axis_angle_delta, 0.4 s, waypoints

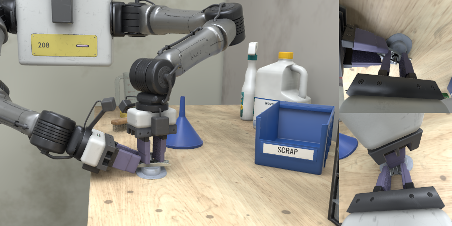R 564 219 26, -9 92 -39, 99 10 0, 26. L 559 262 36, 0 0 -100, -41 91 0, 23. Camera 1316 222 277, -98 10 -19, 10 99 2

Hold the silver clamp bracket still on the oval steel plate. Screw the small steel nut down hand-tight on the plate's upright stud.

right position: 0.0 0.0 0.0; gripper: 4.9
left position: 0.0 0.0 0.0; rotation: 0.14 -0.12 -0.98 0.2; gripper: 2.4
